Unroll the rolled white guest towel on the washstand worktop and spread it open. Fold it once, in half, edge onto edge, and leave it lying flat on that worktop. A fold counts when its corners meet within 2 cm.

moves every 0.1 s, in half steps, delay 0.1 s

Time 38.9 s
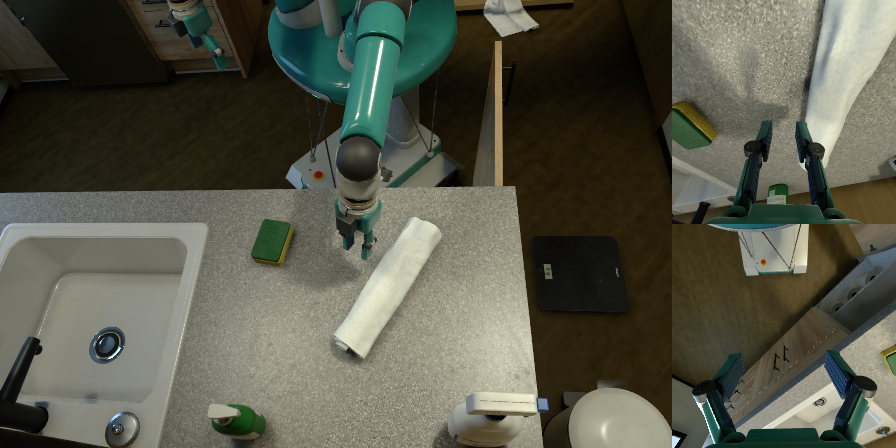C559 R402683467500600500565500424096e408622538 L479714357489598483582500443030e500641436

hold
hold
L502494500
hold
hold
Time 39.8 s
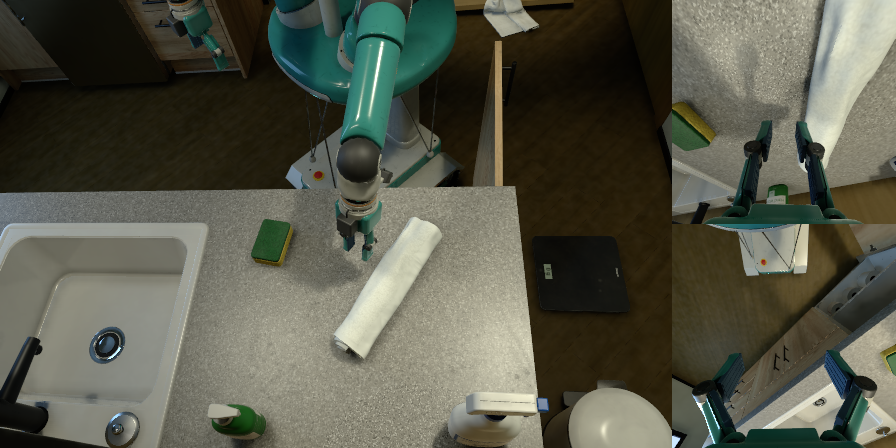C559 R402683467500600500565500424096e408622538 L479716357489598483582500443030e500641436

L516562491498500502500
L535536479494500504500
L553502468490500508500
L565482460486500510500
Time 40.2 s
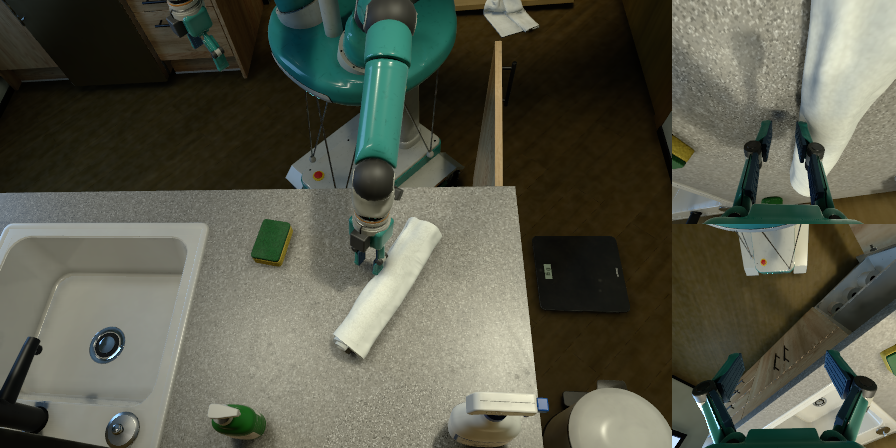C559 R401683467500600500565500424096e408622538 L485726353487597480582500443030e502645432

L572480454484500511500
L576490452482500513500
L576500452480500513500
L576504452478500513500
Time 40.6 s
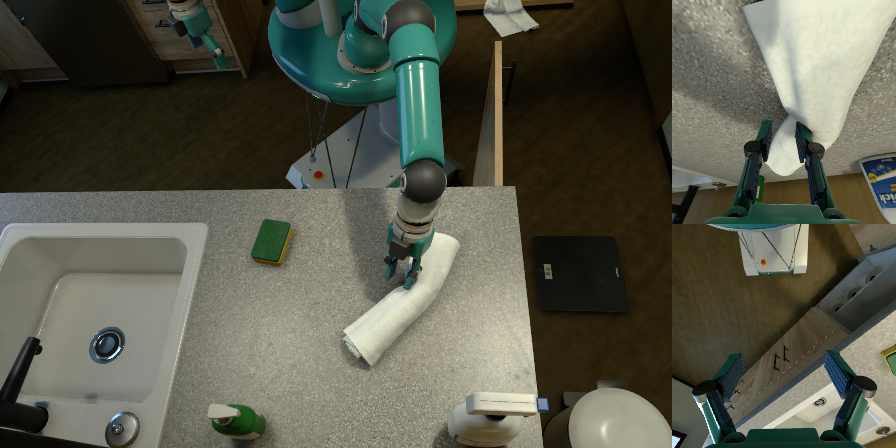C559 R401683467500600500565500424096e408622538 L501723343478592468582501443030e510649431

L576504452478498513500
L571504456477498515500
L561496464475500517500
L541472479480500513500
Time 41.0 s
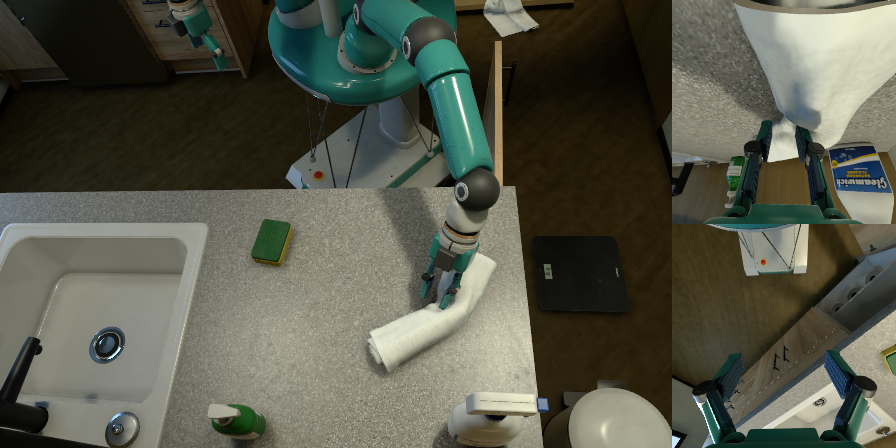C559 R402683467500600500565500424096e408622538 L516725333468583454583500444030e519658429

L516448495488500506500
L483442515504500496500
L457454531520500487500
L441472540529500481500
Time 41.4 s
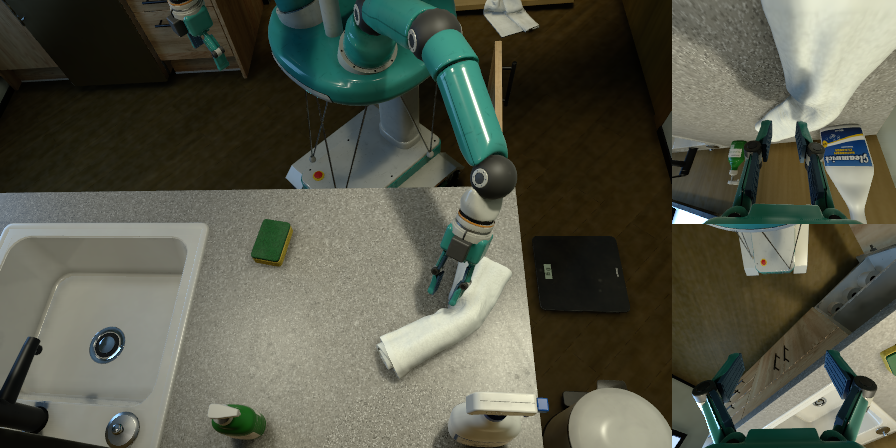C559 R402683467500600500565500424096e408622538 L517715334466580451582500443030e521655431

L430490546533500477500
L424502550533500477500
L426506548531500479500
L441506540525500483500
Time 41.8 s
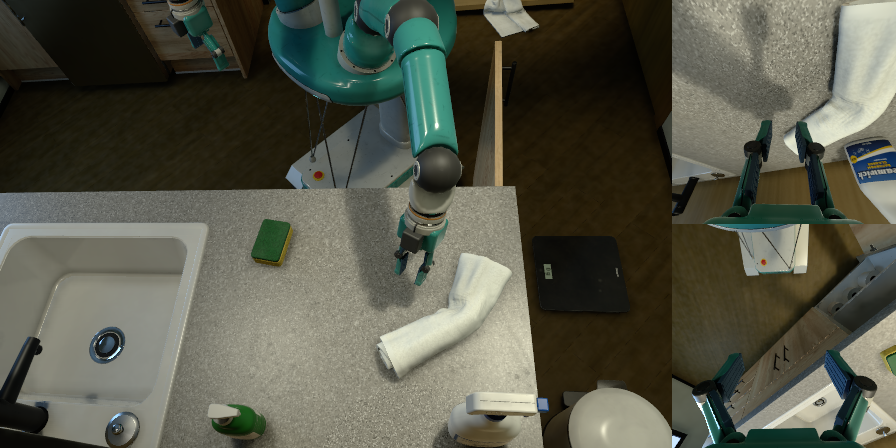C559 R402683467500600500565500424096e408622538 L502714344481594472582500443030e511649432

L459506529518500489500
L477502515510500494500
hold
hold
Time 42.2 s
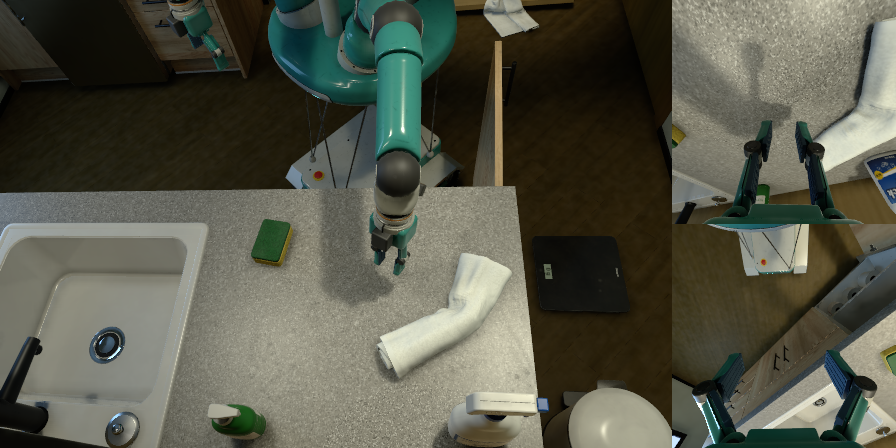C559 R402683467500600500565500424096e408622538 L494715349488598483583500444030e505649430

hold
L508496502500506498500
L514494504500512496500
L524488507500520492500
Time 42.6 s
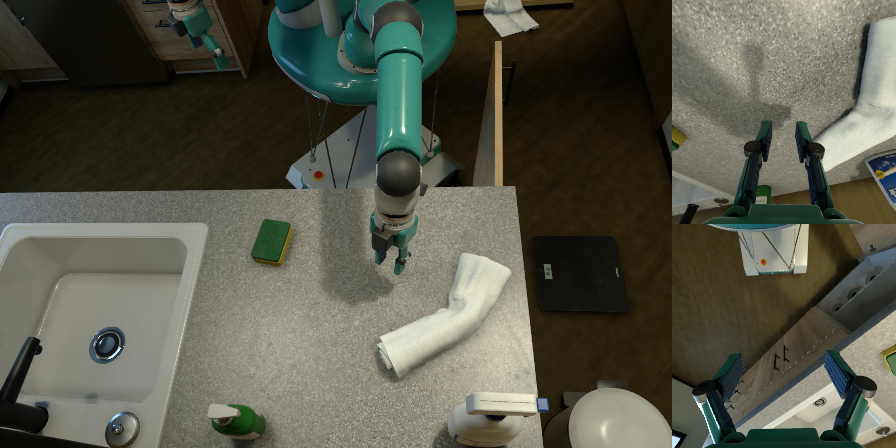C559 R401683467500600500565500424096e408622538 L495715349489598483581499441030e505649430

L532484509500526490500
L536482511500530488500
L538482511500534488500
L538484511500534488500
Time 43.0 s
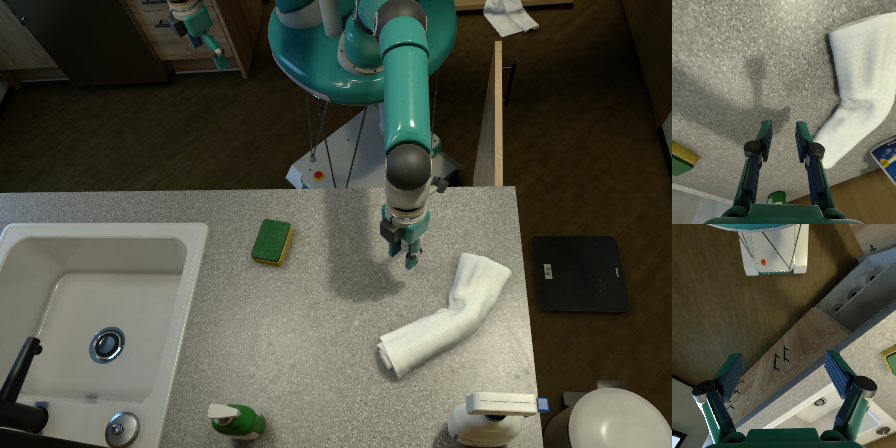C559 R402683467500600500565500424096e408622538 L502712351493599485567493426030e506648431

L540484511500534488500
L540486509500534488500
L540490509500534488500
L542494507500534490500
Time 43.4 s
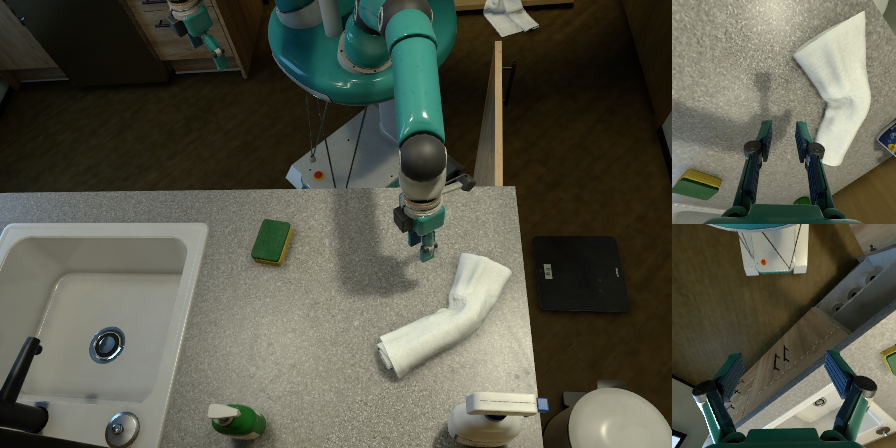C559 R402683467500600500565500424096e408622538 L510709353498599486544488411030e509646433

L542496507500534492500
L542496505502534492500
L540496505502536492500
L540496505502536492500
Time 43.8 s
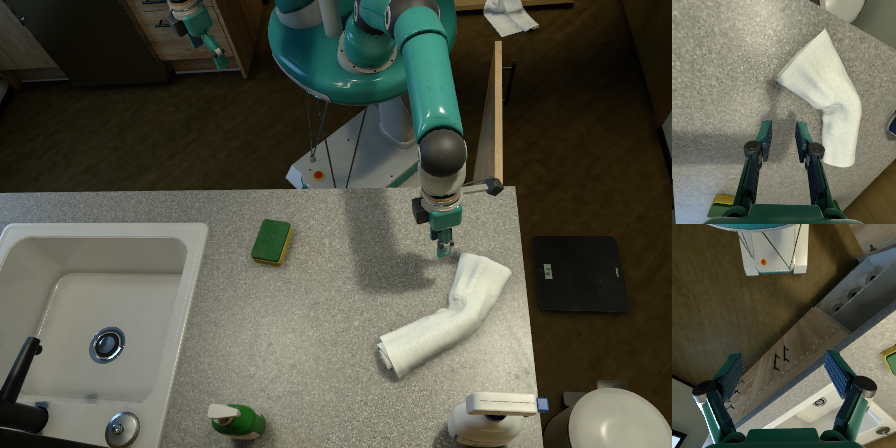C559 R402683467500600500565500424096e408622538 L519709354501599487518487402030e512646433

L542496507500534492500
L542496507500534492500
L542496505500534492500
L540498505502534492500
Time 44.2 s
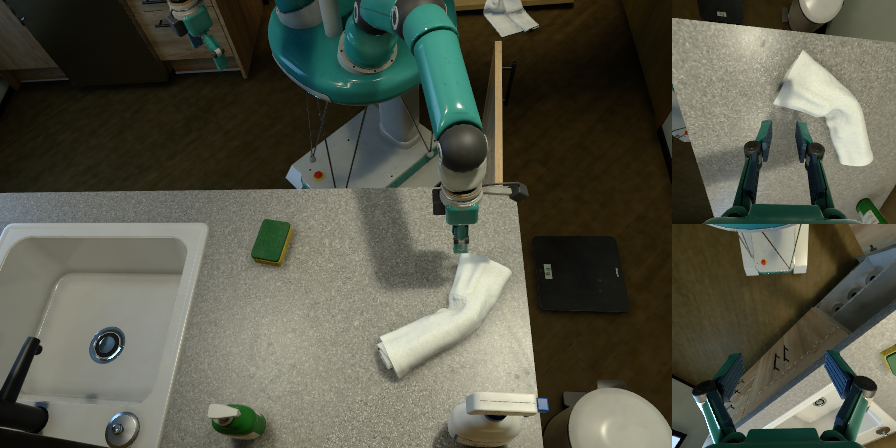C559 R402683467500600500565500424096e408622538 L528708356504599487491488401030e515646434

L538498505502532492500
L528496505500524494500
L518496503500514496500
L508496502500506498500
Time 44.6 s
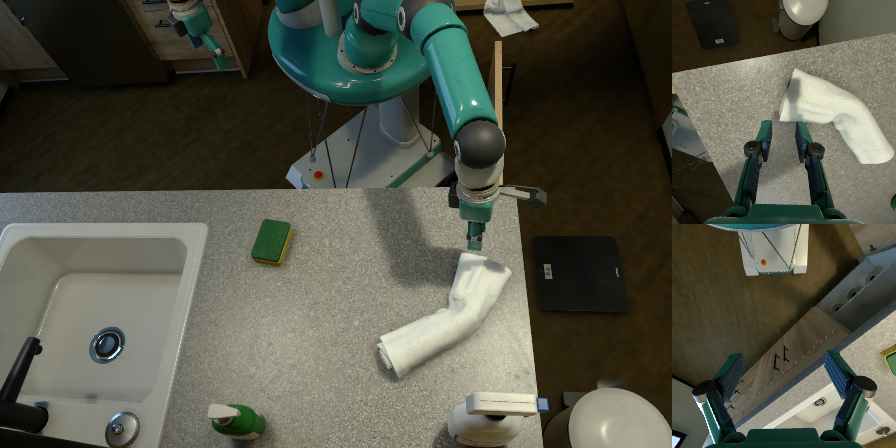C559 R402683467500600500565500424096e408622538 L535708357506599487470490405030e518647435

L502498500500502500500
hold
hold
L502506498498502500500
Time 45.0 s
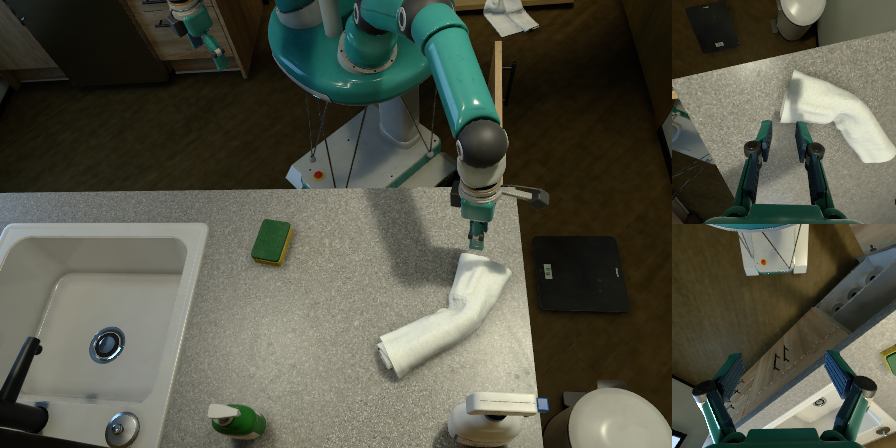C559 R402683467500600500565500424096e408622538 L536708357506599487468490406030e518647434

L504514494498506500500
L506522490496510500500
L508528486494512502503
L508532488494514502500
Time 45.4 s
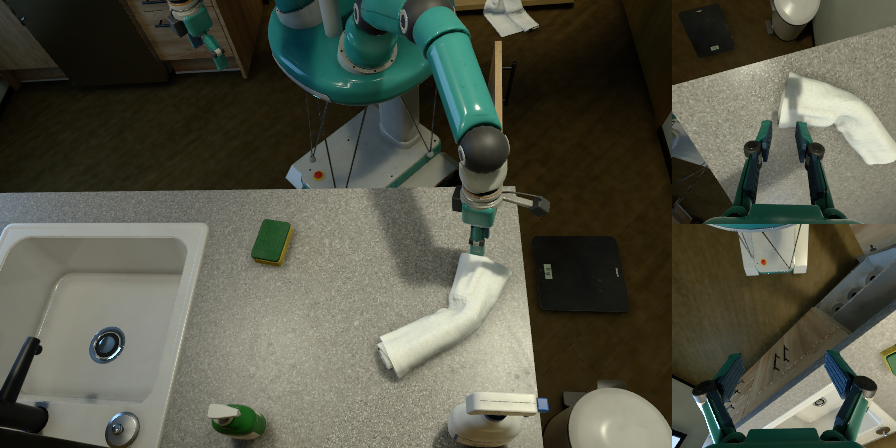C559 R402683467500600500565500424096e408622538 L537712355505599485463488408030e518648434

L508534488494514502500
L508532486494514502500
L508530486494514502500
L506524488496510500500
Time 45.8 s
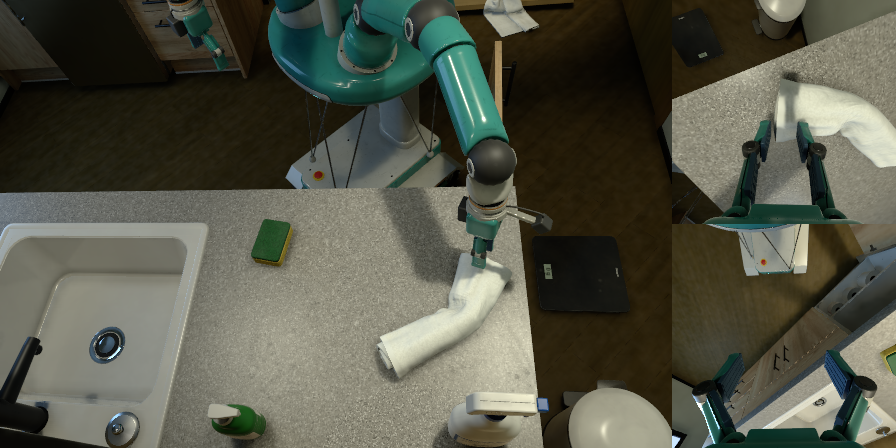C559 R402683467500600500565500424096e408622538 L539720352502598480453483413033e520651433

L504516492496506500500
L502506496498504500500
hold
hold
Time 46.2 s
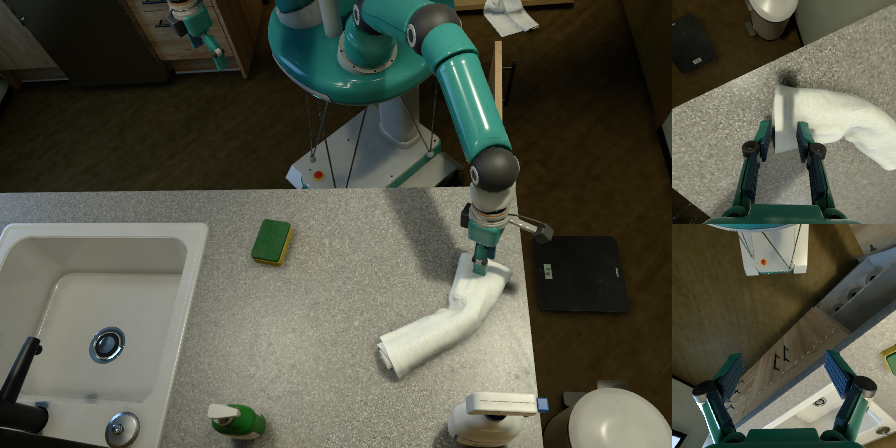C559 R402683467500600500565500424096e408622538 L539723350501598478449482416033e521654432

L500498500500500500484
hold
hold
hold
hold
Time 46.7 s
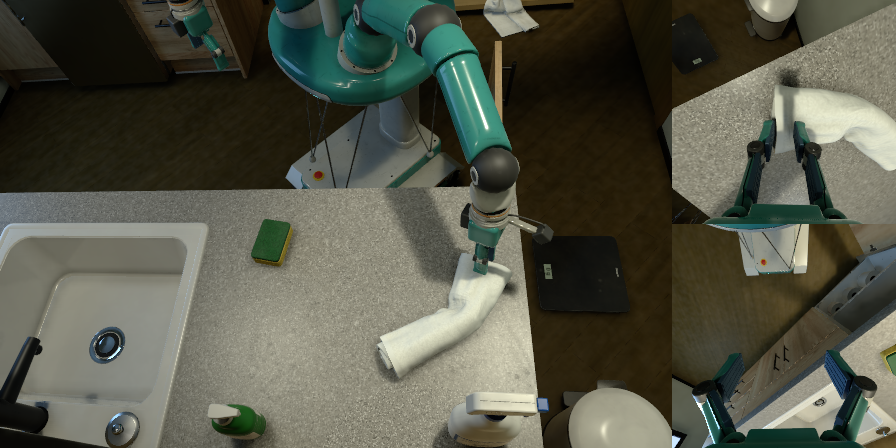C559 R402683467500600500565500424096e408622538 L539723350501598478449482416020e521654432

hold
hold
hold
hold
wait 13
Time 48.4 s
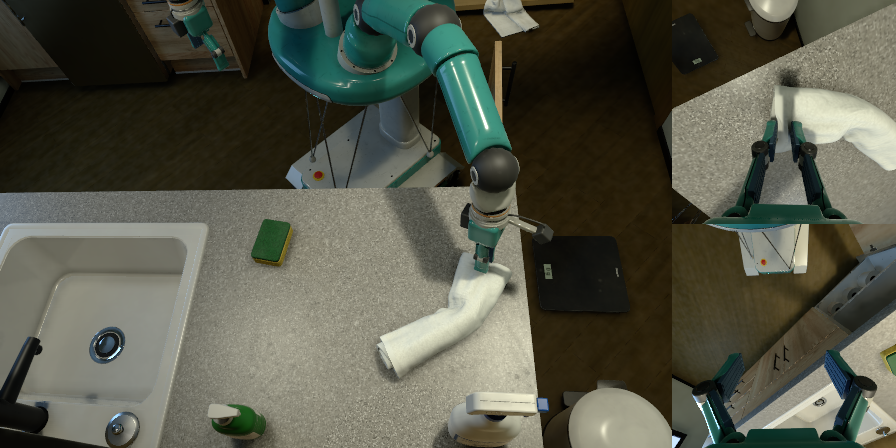C559 R402683467500600500565500424096e408622538 L539723350501598478449482416017e521654432

hold
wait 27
L502498502500500500491
L502498502500500500491
L502496500500500500491
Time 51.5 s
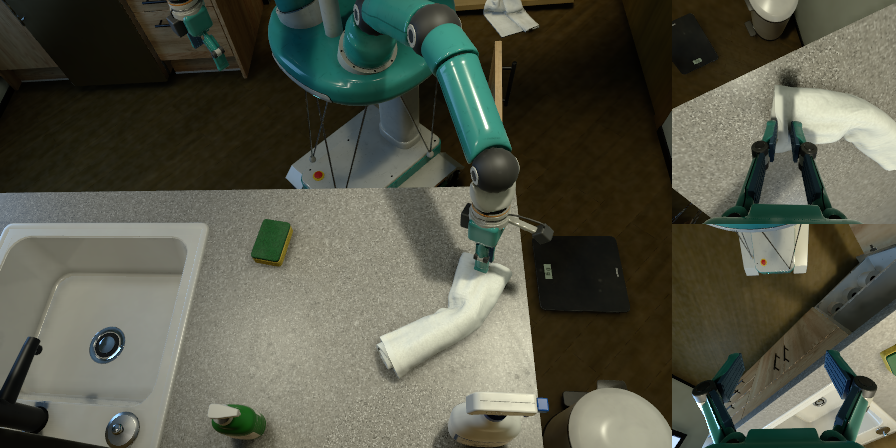C559 R402683467500600500565500424096e408622538 L539723350501598478449482416017e521654432

L500496500
L500498500500500500494
L500498500500500500495
L500498502500500500495
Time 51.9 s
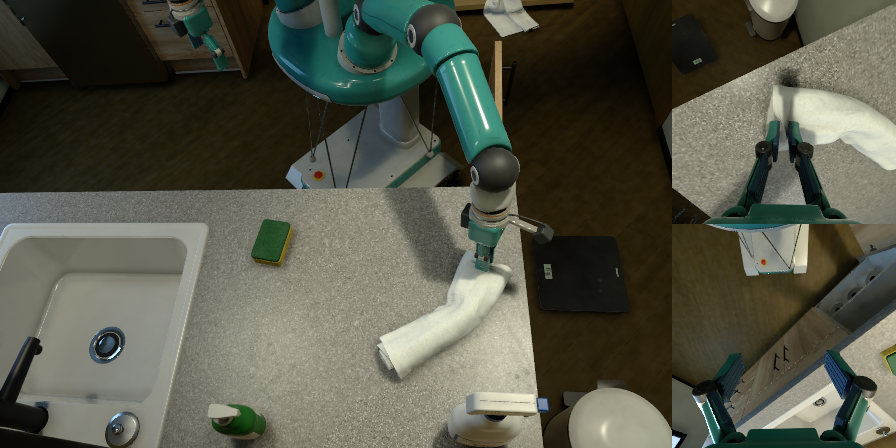C559 R402683467500600500565500424096e408622538 L539723350501598478449482416010e521654432

L500498502500500500495
L502498500500500500495
hold
L502502500
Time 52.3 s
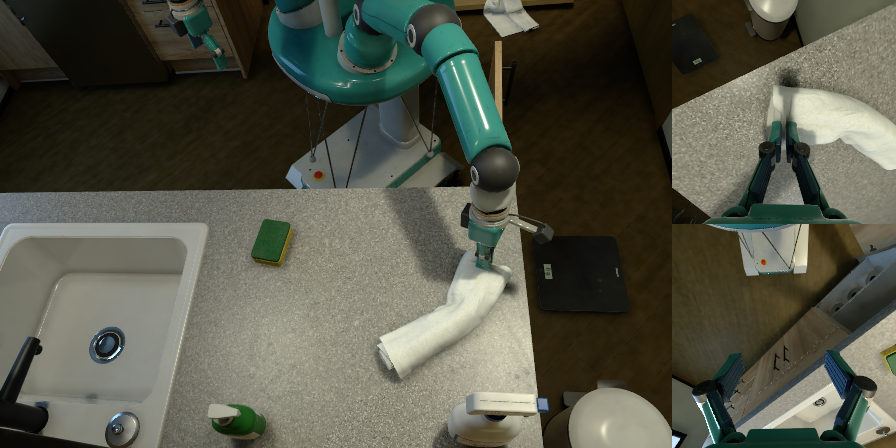C559 R402683467500600500565500424096e408622538 L539723350501598478449482416004e521654432

L502502500
L504502498
hold
hold
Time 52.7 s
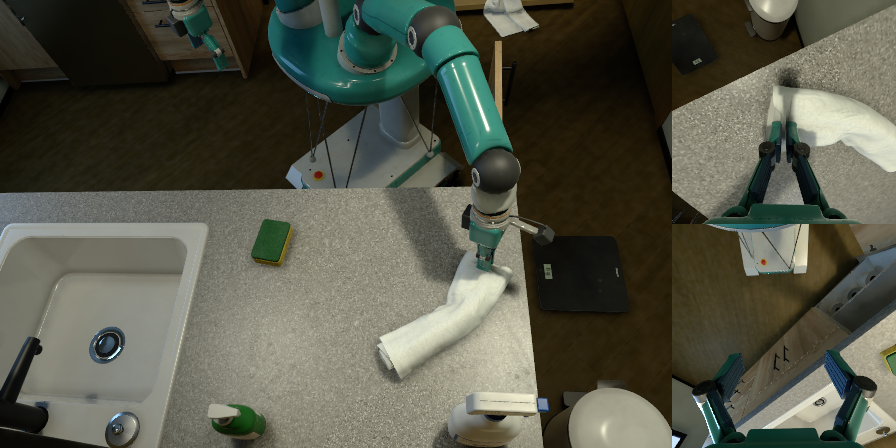C559 R402683467500600500565500424096e408622538 L540724350501598478449482416004e522655431

hold
L500490514498498502500
L501478530498496502500
L500460550498494504500
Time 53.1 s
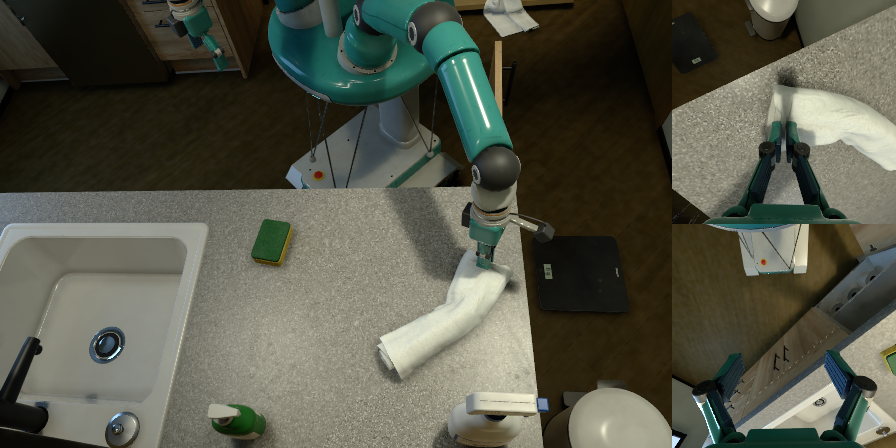C559 R402683466500600500565500424096e408622538 L540723352500597478450481415004e522653432

L498446566496492506500
L496432566494492506500
L494422556490492506500
L493412542486490506500
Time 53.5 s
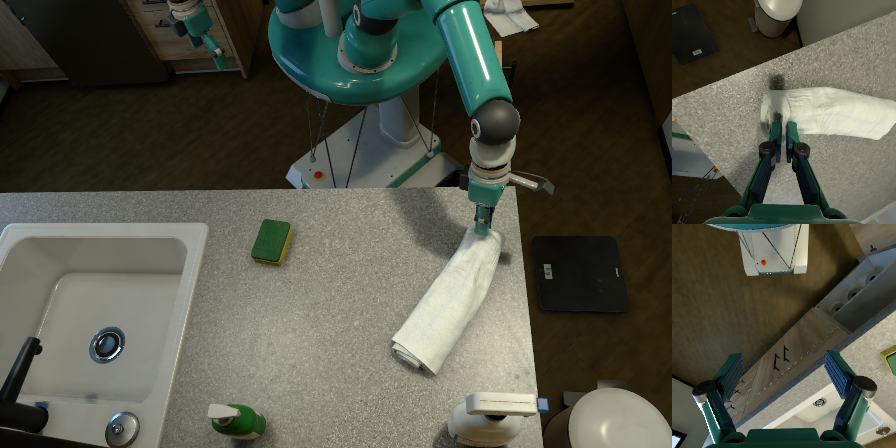C559 R402683467500600500565500424096e408622538 L539711365498596473456475414004e522636445

L489404532482490505500
L487398524480490507500
L485396518480490507500
L486396510480490507500
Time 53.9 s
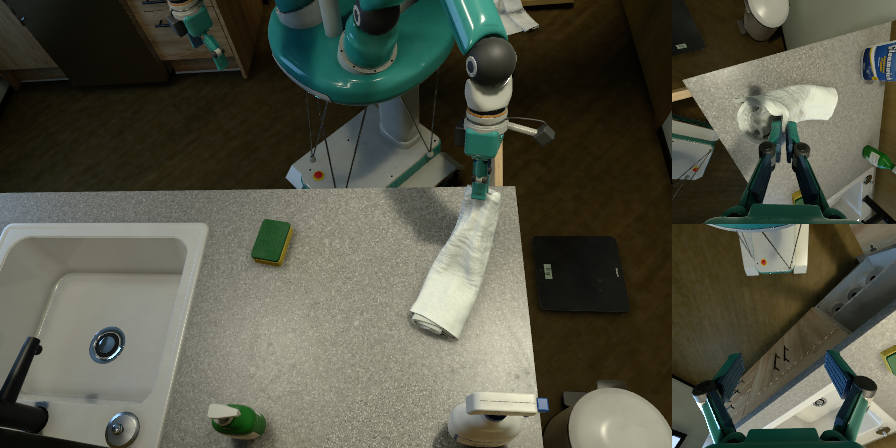C559 R402683467500600500565500424096e408622538 L537690371497591459464461415004e519623461

L486398504480490507500
L486396498480492507500
L484396493480492507500
L484394491480492507500
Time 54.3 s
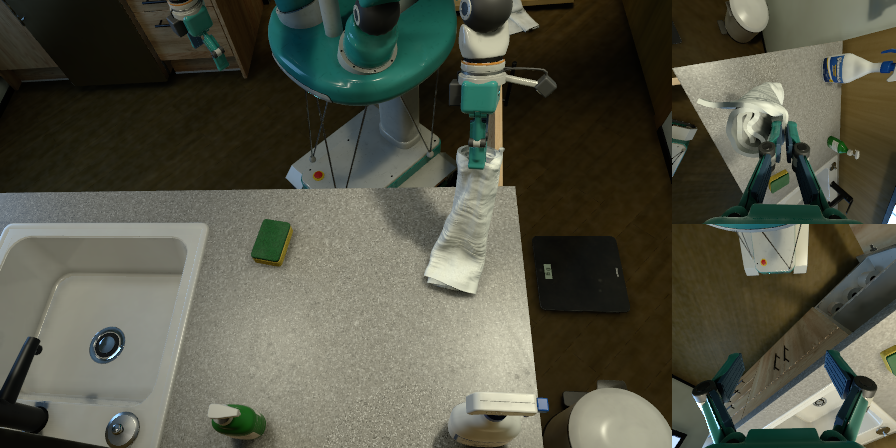C559 R402683467500600500565500424096e408622538 L533667372496584445472447420004e516617472

L486394492480492507500
L488396490480494507500
L488396490478496507500
L488400492478496507500
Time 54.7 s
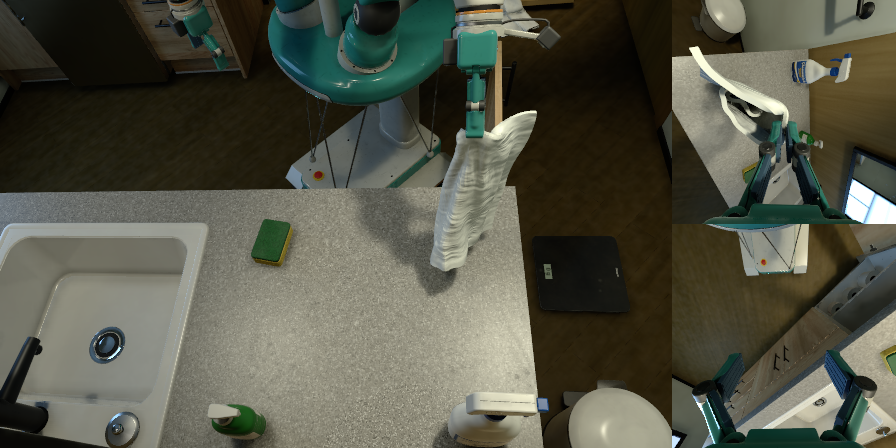C559 R402683467500600500565500424096e408622538 L530645370495574433480434428004e515615476

L490406492482496505500
L494430494486496504500
L496456494490498504500
L498476498
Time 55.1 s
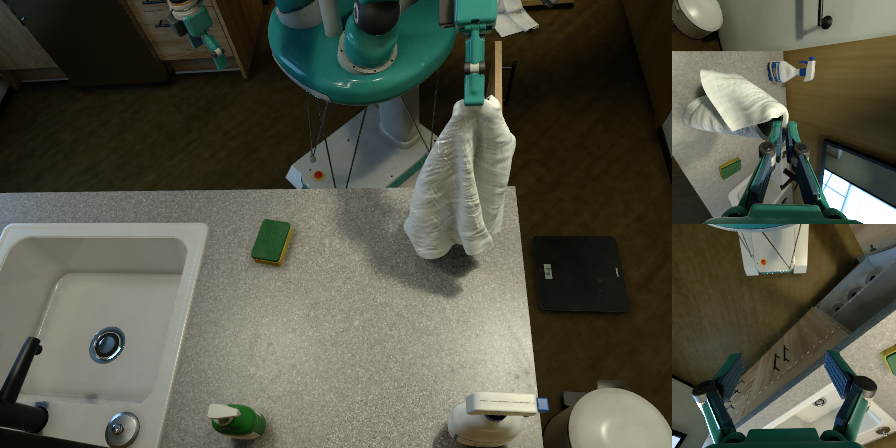C559 R402683467500600500565500424096e408622538 L528628368494565425484425436004e514615477

L500490500498500500500
hold
hold
hold
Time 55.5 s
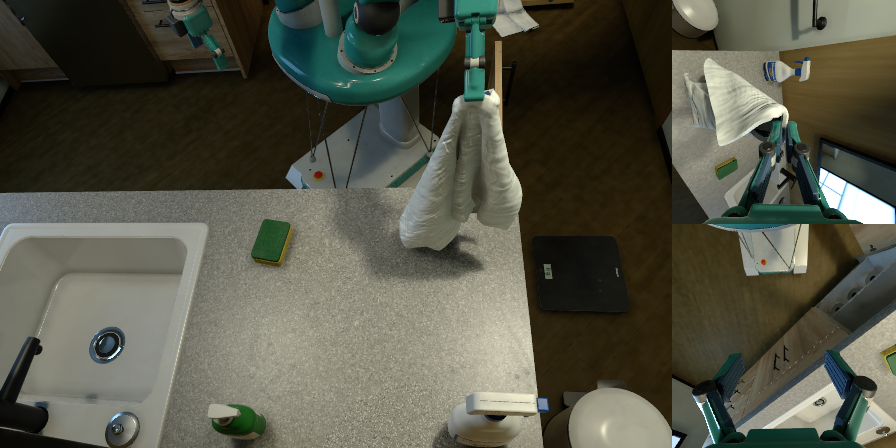C559 R402683467500600500565500424096e408622538 L528626368494564424484424437004e514615477

hold
hold
hold
hold
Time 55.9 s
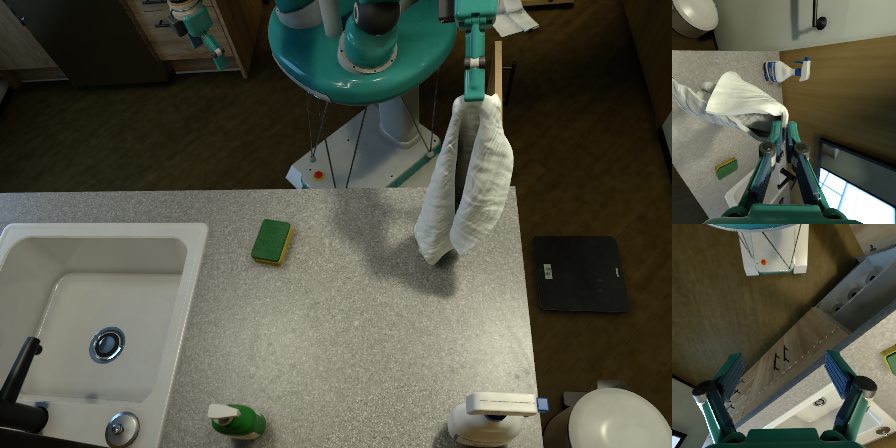C559 R402683467500600500565500424096e408622538 L528626368494564424484424437004e514615477

hold
hold
hold
hold
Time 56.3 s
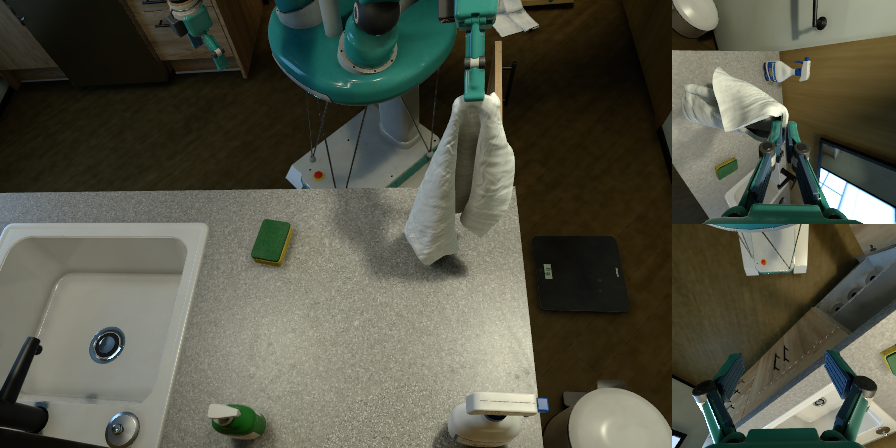C559 R402683467500600500565500424096e408622538 L528626368494564424484424437004e514615477

hold
hold
hold
hold
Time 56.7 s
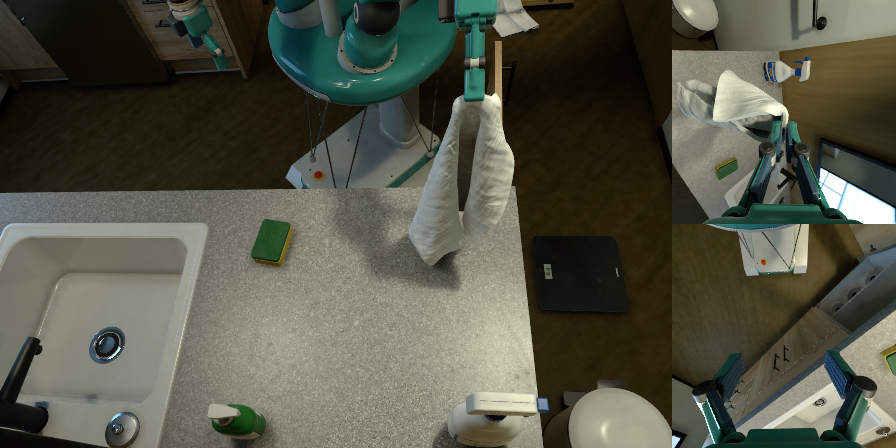C559 R402683467500600500565500424096e408622538 L528626368494564424484424437004e514615477

hold
hold
hold
hold
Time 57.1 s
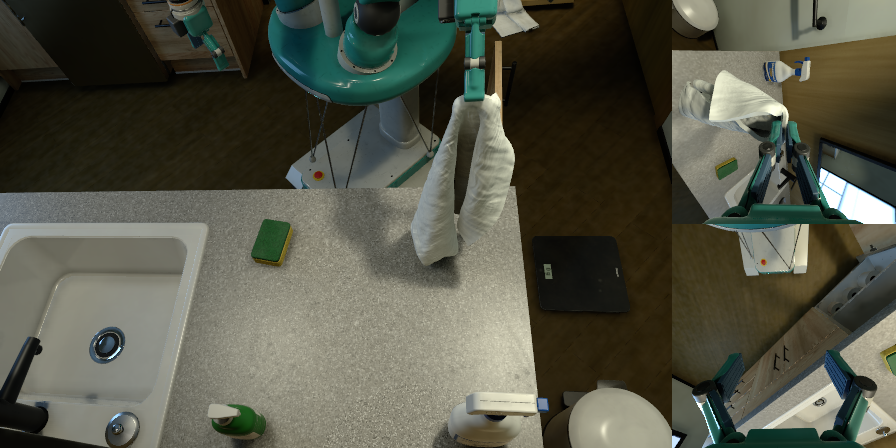C559 R402683467500600500565500424096e408622538 L528626368494564424484424437004e514615477

hold
hold
hold
hold
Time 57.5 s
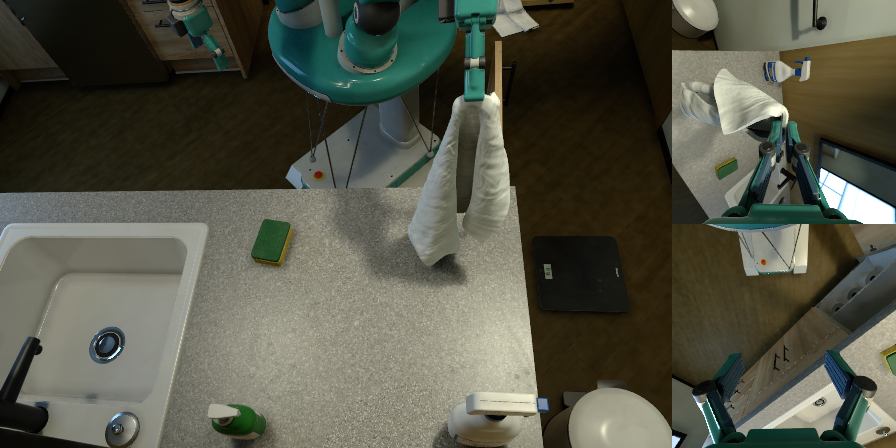C559 R402683467500600500565500424096e408622538 L528626368494564424484424437004e514615477

hold
hold
hold
hold
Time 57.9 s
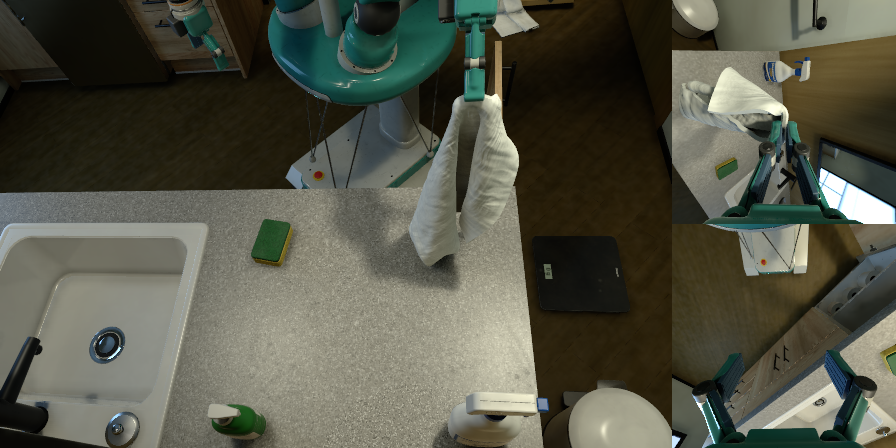C559 R402683467500600500565500424096e408622538 L528626368494564424484424437004e514615477

hold
hold
hold
hold
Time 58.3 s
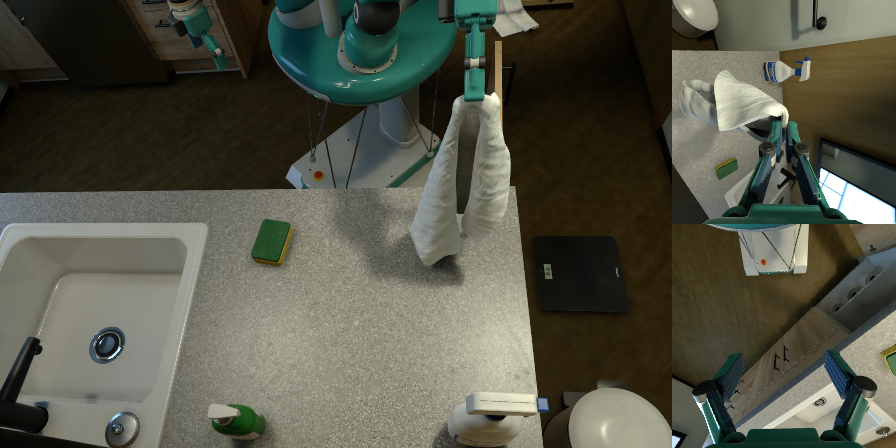C559 R402683467500600500565500424096e408622538 L528626368494564424484424437004e514615477

hold
hold
hold
hold
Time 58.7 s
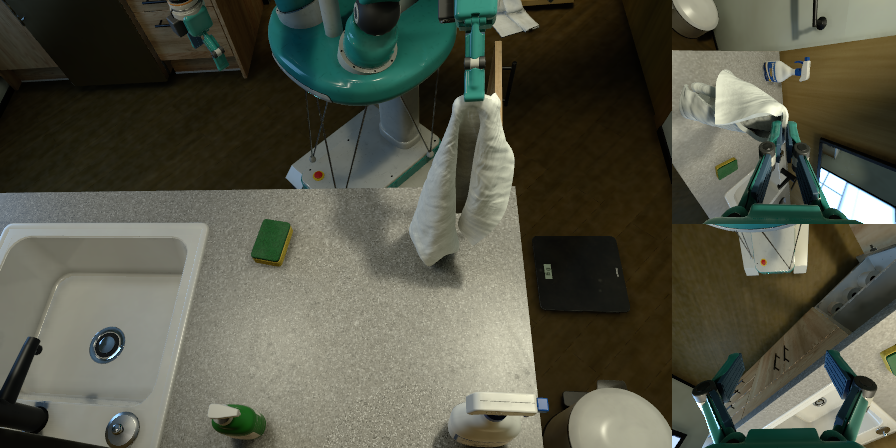C559 R402683467500600500565500424096e408622538 L528626368494564424484424437004e514615477

hold
hold
hold
hold
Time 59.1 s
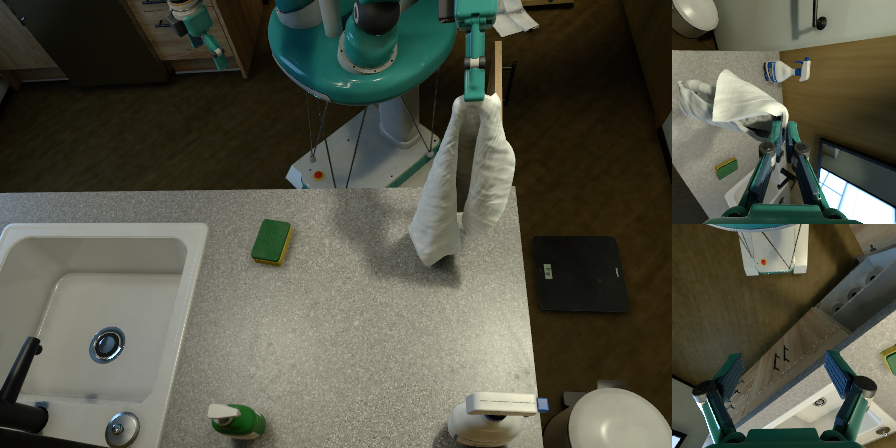C559 R402683467500600500565500424096e408622538 L528626368494564424484424437004e514615477

hold
hold
hold
hold
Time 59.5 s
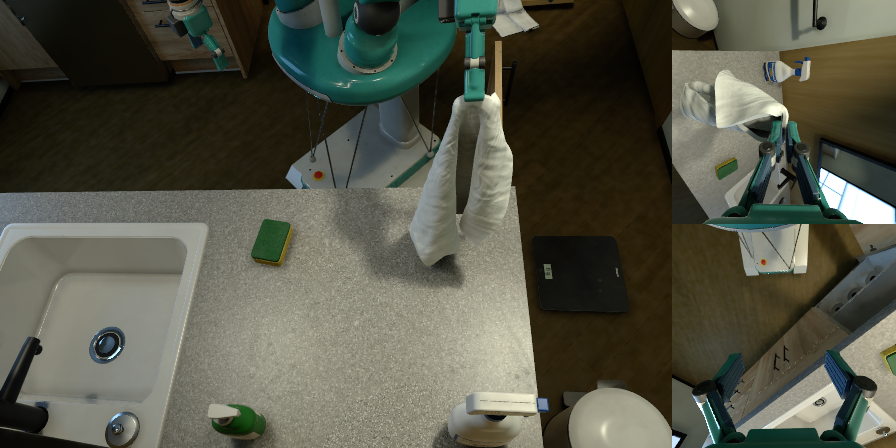C559 R402683467500600500565500424096e408622538 L528626368494564424484424437004e514615477

hold
hold
hold
hold
